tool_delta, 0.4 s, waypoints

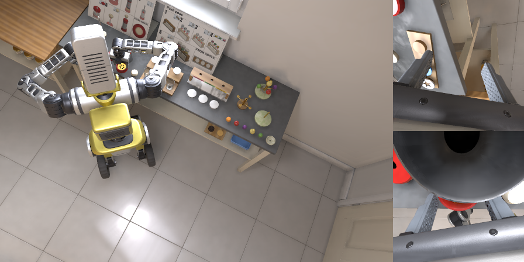R -231 1693 965, 0 100 0, 98 0 -21, 66. L -449 1631 949, 0 95 31, -79 19 -59, 75. Base. Camera 1734, 13 94 31, 99 -14 0

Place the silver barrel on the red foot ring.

R500500489499500500504 L505496502503501494504
